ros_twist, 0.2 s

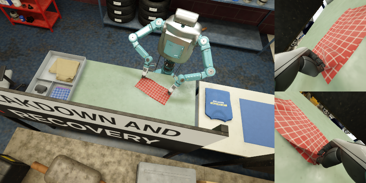R 457 -165 27, -3 0 -100, 100 2 -3, 0, tips 15 48 121, 23 53 125, 3 51 123. L 501 171 27, -3 1 -100, -96 28 3, 0, tips 13 -47 122, 22 -52 124, 4 -53 125. Base. Camera 1420 165 1585, -43 -18 -89, -47 88 5

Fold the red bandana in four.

right_twist: {linear: {x: -0.006, y: 0.001, z: -0.023}, angular: {x: 0.01, y: -0.07, z: 0.00}}
right_gripper: {position: 0.000}
right_thumb: {thumb_x: 0.000, thumb_y: 0.000, thumb_z: 0.000}
right_index: {index_x: 0.000, index_y: 0.000, index_z: 0.000}
right_middle: {middle_x: 0.000, middle_y: 0.000, middle_z: 0.000}
left_twist: {linear: {x: -0.007, y: 0.003, z: -0.023}, angular: {x: -0.04, y: -0.07, z: 0.00}}
left_gripper: {position: 0.000}
left_thumb: {thumb_x: 0.000, thumb_y: 0.000, thumb_z: 0.000}
left_index: {index_x: 0.000, index_y: 0.000, index_z: 0.000}
left_middle: {middle_x: 0.000, middle_y: 0.000, middle_z: 0.000}
cmd_vel: {linear: {x: 0.000, y: 0.000}, angular: {z: 0.00}}
